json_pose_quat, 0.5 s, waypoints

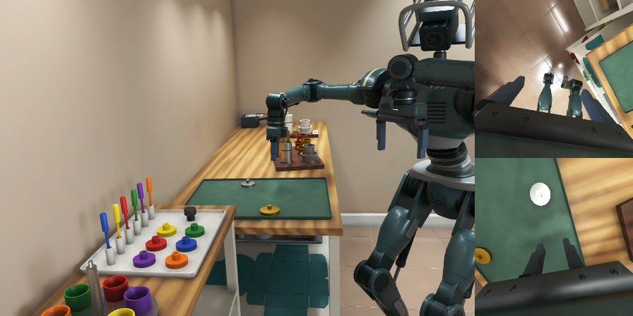R 375 -430 122, 5 -5 -100, -73 -68 0, 36. L 391 143 252, 0 0 -100, 0 -100 0, 110. Base. Camera 1285 824 536, -49 -83 -26, -85 52 -7
{"right": {"position": [0.375, -0.430, 0.122], "rotation": [0.012, 0.916, -0.400, 0.032], "gripper": 0.036}, "left": {"position": [0.391, 0.143, 0.252], "rotation": [0.000, -1.000, 0.000, 0.000], "gripper": 0.110}, "base": [0.000, 0.000, 0.000]}

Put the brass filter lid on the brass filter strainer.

{"right": {"position": [0.505, -0.279, 0.093], "rotation": [-0.003, 0.954, -0.300, 0.013]}}
